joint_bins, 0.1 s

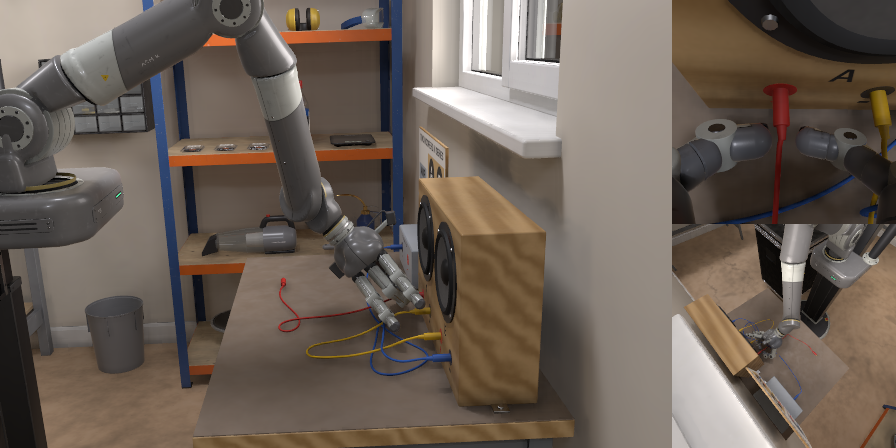R joints 3 56 20 112 53 -47 63, 699 81 44, 67 -13 -73, -10 -99 9, 16, tips 0 -21 157, 30 124 157, 0 18 160, -30 125 156. Torso joints 834. Camera 500 -1142 537, 5 96 -26, 100 -6 -3

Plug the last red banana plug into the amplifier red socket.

127 123 129 134 131 127 129 26 128 128 128 128 128 128 128 128 128 128 128 128 128
